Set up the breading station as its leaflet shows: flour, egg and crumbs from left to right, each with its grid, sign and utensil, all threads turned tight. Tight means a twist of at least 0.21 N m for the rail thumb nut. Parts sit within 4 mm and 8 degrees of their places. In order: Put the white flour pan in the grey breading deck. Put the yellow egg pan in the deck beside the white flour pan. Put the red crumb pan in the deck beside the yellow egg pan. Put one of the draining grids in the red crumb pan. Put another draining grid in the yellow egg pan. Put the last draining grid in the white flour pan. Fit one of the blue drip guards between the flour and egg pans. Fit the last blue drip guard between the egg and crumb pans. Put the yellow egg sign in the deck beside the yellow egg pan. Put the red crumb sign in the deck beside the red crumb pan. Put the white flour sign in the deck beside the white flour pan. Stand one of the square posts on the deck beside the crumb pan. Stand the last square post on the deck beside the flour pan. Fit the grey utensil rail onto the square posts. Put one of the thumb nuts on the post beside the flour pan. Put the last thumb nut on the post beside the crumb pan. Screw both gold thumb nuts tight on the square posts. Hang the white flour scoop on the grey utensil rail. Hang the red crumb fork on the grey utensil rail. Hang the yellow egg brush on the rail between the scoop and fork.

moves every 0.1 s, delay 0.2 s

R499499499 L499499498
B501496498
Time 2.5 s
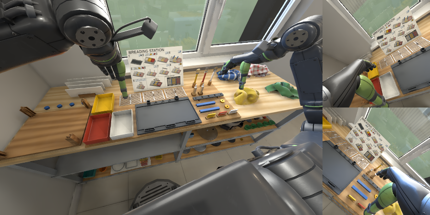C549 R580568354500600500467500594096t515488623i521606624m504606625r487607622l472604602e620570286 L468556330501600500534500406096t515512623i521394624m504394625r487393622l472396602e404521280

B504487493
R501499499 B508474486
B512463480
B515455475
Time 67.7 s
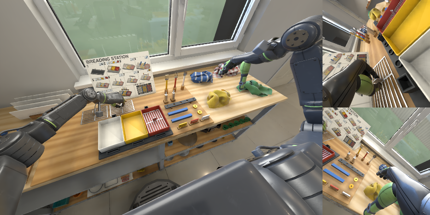C549 R580568354500600500467500594096t515488623i521606624m504606625r487607622l472604602e620570286 L434634376492594534410508458000t515464624i516443626m506456574r490459566l479461559e400574279

L499494499500499500500t500496500i500500499
L500485499500497500500t500493497i501511496m500500499e495489500
L501475498501492500500t502478490i504523489m500500497r500500498l500500498e488478498
L502467497501484500500t504465481i507533480r500500497e484470495
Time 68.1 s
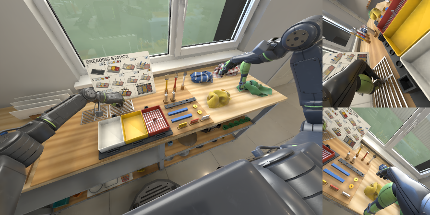C549 R580568354500600500467500594096t515488623i521606624m504606625r487607622l472604602e620570286 L434632376492594534410508456000t515463625i517447626m506456574r490459566l479461559e399574279

L504466494500480500500t506461478i508534478m500500497r500500497l501500497e486464496
L507467490500480500500i507535478m500500497r500500497e489466496
L509469488500479500500t507464480m500500497r500500497l501499498
L512473484500478499500i508536477m500500497r500500497l500500498
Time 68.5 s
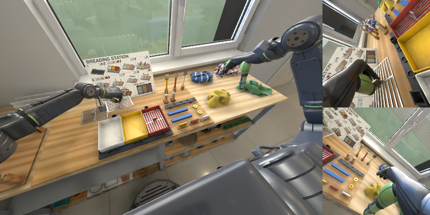C549 R580568354500600500467500594096t515488623i521606624m504606625r487607622l472604602e620570286 L435619374484593532422508437000t514461624i517449625m507456571r490460563l479461557e393561278

L514476481501479499500m500500497r500500497l500500498
L517480477501478499500
L521483473501475500500m500500497r500499497l500499498
L524489470501474500500
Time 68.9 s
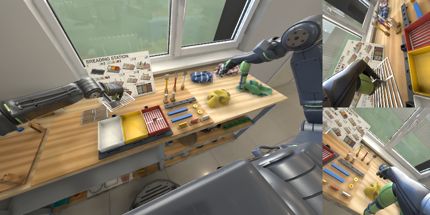C549 R580567354500600500467500594096t515488623i521606624m504606625r487607622l472604602e620570286 L440608367476593527445510417000t514461623i517449625m507456567r490460559l479460554e391550276

L525493468501474499500
L525499468500475499500m500499498r500499499l500499499
L525502468500475500500
L524506468500475500500
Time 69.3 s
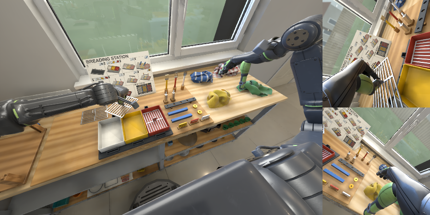C549 R580567354500600500467500594096t515488623i521606624m504606625r487607622l472604602e620570287 L450604354469593518480512403000t514461623i517449625m507456564r490459557l478459552e394549279

L524510468500475500500r499499499e536510523
L520515473499477500500e535512520
L515519479499479500500
L509519486499484500500
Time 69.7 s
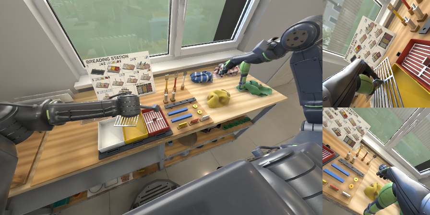C549 R580568354500600500467500594096t515488623i521606624m504606625r487607622l472604602e620570287 L460608340465593507516513402000t514461623i517449625m507455563r490458556l478458551e406553288

L505514493500489500500
L501509497500493500500
L500506498499496500500
L500503498499497500500
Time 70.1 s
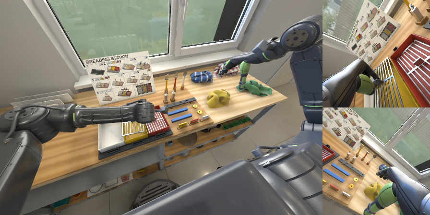C549 R579568354500600500467500594096t515488623i521606624m504606625r487607622l472604602e619570286 L464615335464593499537513408000t514461623i517449625m507455563r490457556l478458551e416559292

L500501498
hold
hold
hold
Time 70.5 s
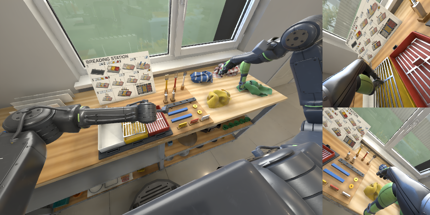C549 R580568354500600500467500594096t515488623i521606624m504606625r487607622l472604602e620570287 L464616335464593497540513409000t514461623i517449625m507455563r490457556l478458551e417561292

L499499499501500500500t508464480i508535478l500500499
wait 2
L500499499
hold
L500500499500499501500
L499501498501498501500
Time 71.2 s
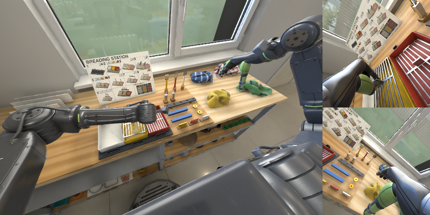C549 R580568354500600500467500594096t515488623i521606624m504606625r487607622l472604602e620570287 L464617335464593498540513409000t514461624i517449625m507455563r490457556l478458551e417561292

L499502498503497502500
L499502499504497502500e507497503
L499502499503497502500e508492504
L499501498502497502500
